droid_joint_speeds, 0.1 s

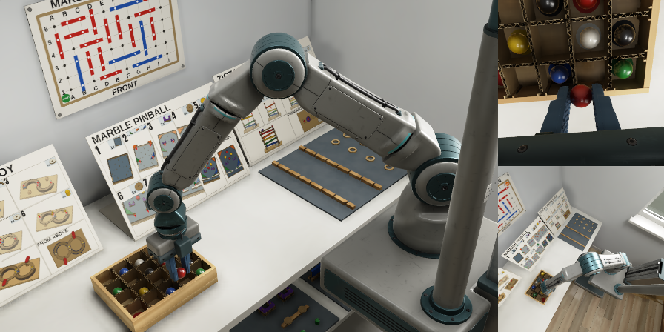R joints -43 48 5 96 -5 37 51, 429 397 846, -1 0 -100, 1 -100 0, 23. Torso joints 553. Base. Camera -375 842 1741, 63 -53 -57, -67 -74 -6

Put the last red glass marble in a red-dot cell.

[-0.31, 0.38, -0.02, -0.83, 0.03, 0.45, 0.22, 1.00, 0.000, 0.000, 0.000, 0.00]
